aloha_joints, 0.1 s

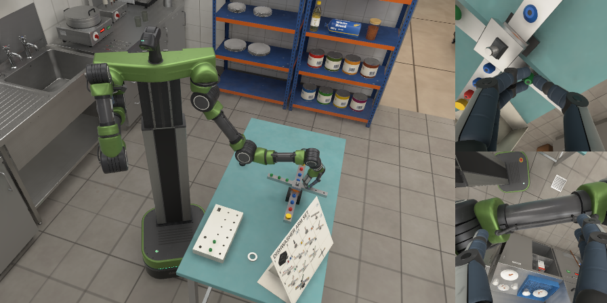R joints -4 81 128 -3 111 2, 253 -201 1519, 0 0 -100, 100 0 0, 126, tips 0 -75 146, 12 74 147, -12 74 147. L joints 63 31 76 -20 -83 -145, 326 760 979, 0 -15 -99, -18 97 -15, 3, tips 0 10 143, 12 -9 146, -12 -11 146. Torso joints 704. Base. Camera 1565 55 2451, -72 14 -68, 16 99 3
[1.100, 0.543, 1.333, -0.342, -1.443, -2.534, 0.02, 0.000, 0.010, 0.143, 0.012, -0.009, 0.146, -0.012, -0.011, 0.146, -0.076, 1.415, 2.241, -0.052, 1.930, 0.040, 1.00, 0.000, -0.075, 0.146, 0.012, 0.074, 0.147, -0.012, 0.074, 0.147, 0.704, 0.000, 0.000, 0.000]

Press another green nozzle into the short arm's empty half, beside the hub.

[1.102, 0.531, 1.349, -0.338, -1.431, -2.530, 0.00, 0.000, -0.004, 0.137, 0.012, 0.003, 0.140, -0.012, 0.003, 0.140, -0.078, 1.415, 2.240, -0.053, 1.931, 0.041, 1.00, 0.000, -0.075, 0.146, 0.012, 0.074, 0.147, -0.012, 0.074, 0.147, 0.704, 0.000, 0.000, 0.000]
